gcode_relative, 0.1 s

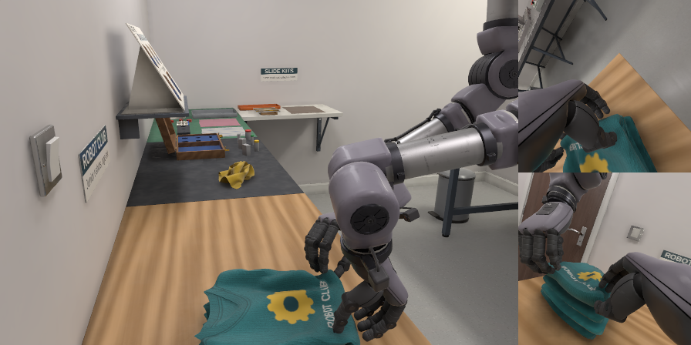R 378 10 102, 35 51 -79, 78 31 55, 24, tips 15 29 124, 22 67 125, 5 67 125, -12 64 122, -32 65 109. L 369 168 99, 43 -14 -89, 88 29 37, 35, tips 15 -22 124, 23 -72 125, 5 -72 125, -13 -72 122, -33 -72 109. Base. Camera 506 670 501, 0 -95 -31, -100 0 -1

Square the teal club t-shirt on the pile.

T1 G91 G1 X-1.4 Y-5.5 Z4.8 A0.0 B0.0 C0.0 S33.2
T2 G91 G1 X-3.1 Y1.3 Z4.5 A0.0 B0.0 C0.0 S34.3
